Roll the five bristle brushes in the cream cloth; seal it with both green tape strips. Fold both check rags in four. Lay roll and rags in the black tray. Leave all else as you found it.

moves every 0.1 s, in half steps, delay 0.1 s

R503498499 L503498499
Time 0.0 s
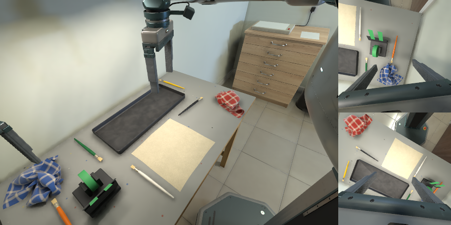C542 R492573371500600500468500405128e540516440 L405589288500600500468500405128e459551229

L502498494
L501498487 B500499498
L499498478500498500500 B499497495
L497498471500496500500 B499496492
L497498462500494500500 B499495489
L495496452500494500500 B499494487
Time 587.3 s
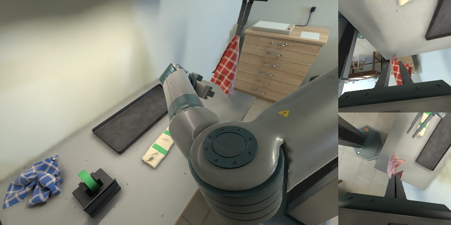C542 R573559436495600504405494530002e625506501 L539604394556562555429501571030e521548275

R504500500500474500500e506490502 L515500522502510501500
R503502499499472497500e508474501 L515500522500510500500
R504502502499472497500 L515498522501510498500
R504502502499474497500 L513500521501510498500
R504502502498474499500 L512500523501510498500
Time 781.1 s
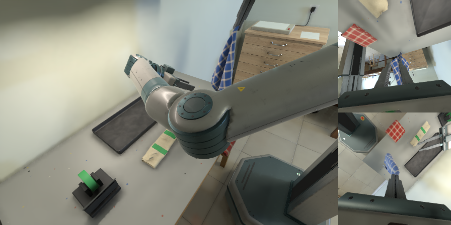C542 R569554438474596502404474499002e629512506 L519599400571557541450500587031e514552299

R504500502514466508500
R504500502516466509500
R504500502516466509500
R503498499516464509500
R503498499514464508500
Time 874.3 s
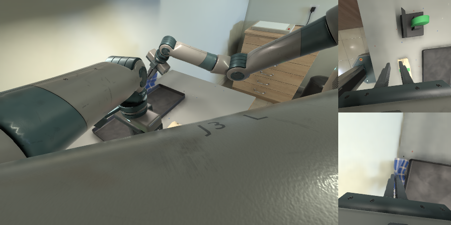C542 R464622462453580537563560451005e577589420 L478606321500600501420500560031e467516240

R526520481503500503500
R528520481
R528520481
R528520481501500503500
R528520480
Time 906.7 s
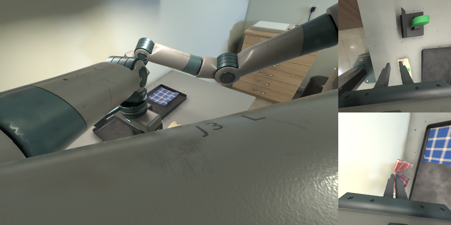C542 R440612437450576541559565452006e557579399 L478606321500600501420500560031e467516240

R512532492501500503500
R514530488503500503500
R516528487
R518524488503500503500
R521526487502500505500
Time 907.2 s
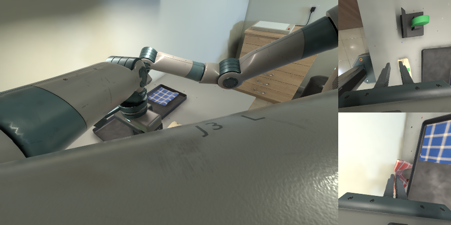C542 R442619435449575542558566453006e560584397 L478606321500600501420500560031e467516240

R522524485504500506500
R522524483506500507500
R522520483506500507500
R522520483506500507500
R525518482504500506500
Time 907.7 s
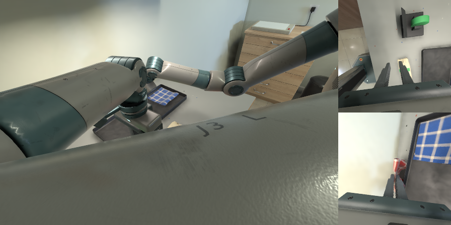C542 R446625432446572544555570455006e566592395 L478606321500600501420500560031e467516240

R525518482506500507500
R527516483506500507500
R527516483506500507500
R526514481506500507500
R526514481506500507500
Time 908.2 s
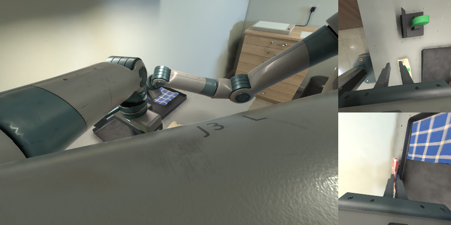C542 R451629428442567547552574458006e574600393 L478606321500600501420500560031e467516240

R528516481506500507500
R528514481
R528514481505500504500
R527512479505500504500
R528512480
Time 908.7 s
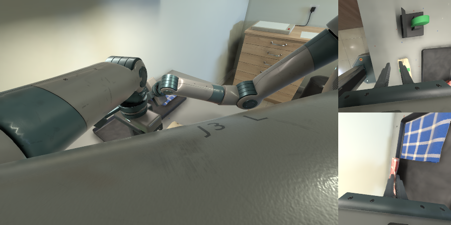C542 R456633424440563549549578460006e581607390 L478606321500600501420500560031e467516240

R528512480e526522481
R528512480e523520482
R528514480e523518482
R528514480498500499500
R528518480497500497500
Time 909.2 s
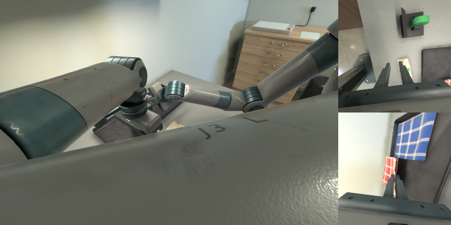C542 R462636420439561550548579462006e587612386 L478606321500600501420500560031e467516240

R528520480496500494500
R526522481494500493500
R524520484494500493500
R517516490493500495500
R511510494
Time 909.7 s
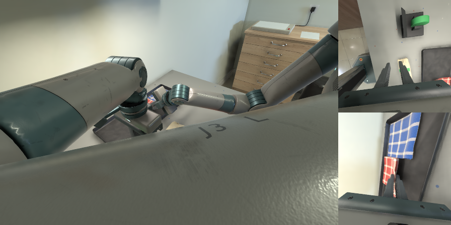C542 R467641415441565548551576459006e591614384 L478606321500600501420500560031e467516240

hold
hold
hold
hold
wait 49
R504498502500500500505
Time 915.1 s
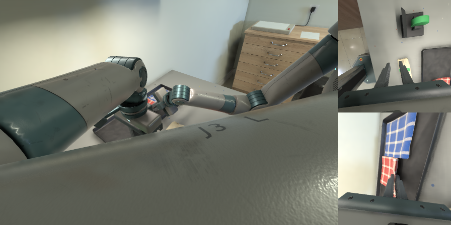C542 R469642415442567547552574458006e591614383 L478606321500600501420500560031e467516240

hold
R502498501500500500496
R502498501
hold
R502498501
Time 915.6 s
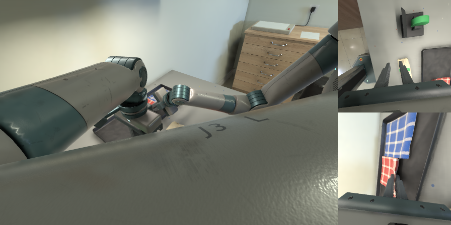C542 R469643415442567547552574458006e591614384 L478606321500600501420500560031e467516240

R502498501500500500506
hold
R502498501
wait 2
R502498501
R502498501500500500505
hold
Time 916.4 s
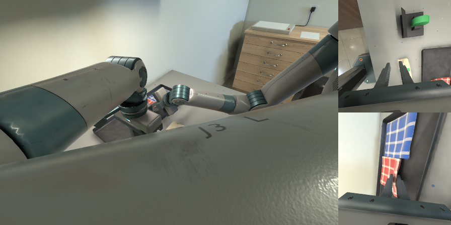C542 R468643415442567547552574458012e591614384 L478606321500600501420500560031e467516240

hold
R502498501500500500497
hold
hold
hold
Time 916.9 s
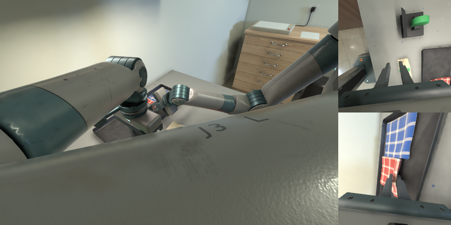C542 R468643415442567547552574458014e591614384 L478606321500600501420500560031e467516240

R505496498
R509496493498500499500
R516494489497500497500
R522492485495500496500
R523488482494500493500
R526484481492500492504
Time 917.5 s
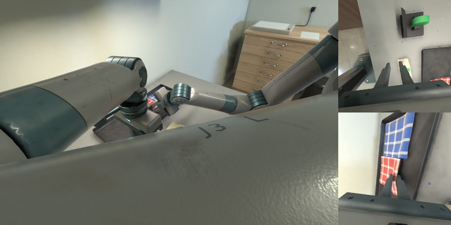C542 R471642413444569546553572456014e592615383 L478606321500600501420500560031e467516240

R522478483493500491500
R522476485493500491500
R516472487493500491500
R516472489492500492500
R515470491492500492500
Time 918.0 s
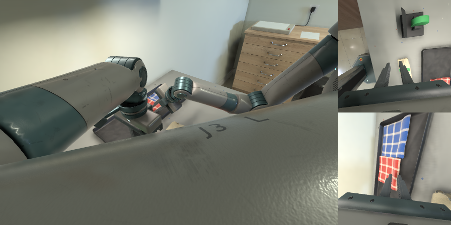C542 R475638410449575542558566453018e591614382 L478606321500600501420500560031e467516240

R515472491493500491505
R515470491493500491500
R515470491492500492500
R515470491492500492500
R513472490492500492500
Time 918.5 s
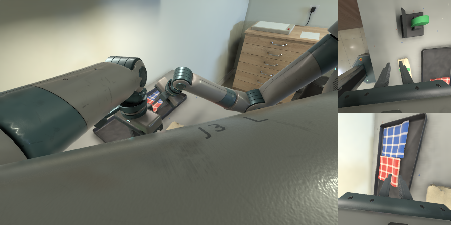C542 R478632408453580538562560450023e587612382 L477606321500600501420500560031e467516240

R509478493494500493500
R508484497498502495503
R507490499499502497500
R504494500
R504498500500500500495
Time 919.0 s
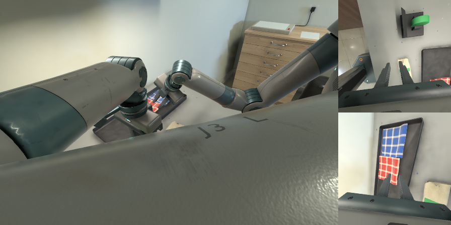C542 R479628407457583535564556448026e584611382 L477606321500600501420500560031e467516240

hold
hold
R502498501
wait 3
R508496497497500497500 L503504503
R515494491494498493505 L501512507500498500503
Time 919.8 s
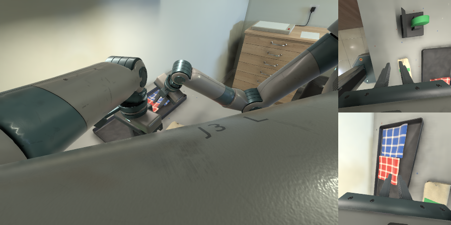C542 R479628407457583535564556448021e584611382 L478606321500600501420500560031e467516240

R527490483490496489500 L498524514
R537490475486496483500e488490508 L495536522500496500496
R544490469483496479500e485488509 L493544525500496500500
R547494466482496477500e482486505 L493548525499496502500
R549498467482494477500 L492548525499496502500
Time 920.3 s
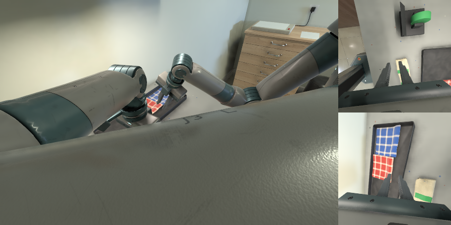C542 R486627402465590527571544445026e583609383 L476613325501600500419500558029e466519244

R547500466482494477503e486488512 L494544524499496502500
R534500476487496484500e492486540 L497530518
R518500488493498491495e498482571 L501514509
Re501478590 L501502503502498501503
Re501472594
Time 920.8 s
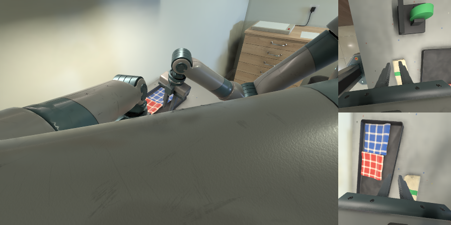C542 R492627397476596518577529444024e581607388 L475621329500600500418500557029e464523250

Re501466594 L503498499500500500497
Re500460591 L503496499500500500500
Re498454591
Re495450587 L504498502
Re494444585
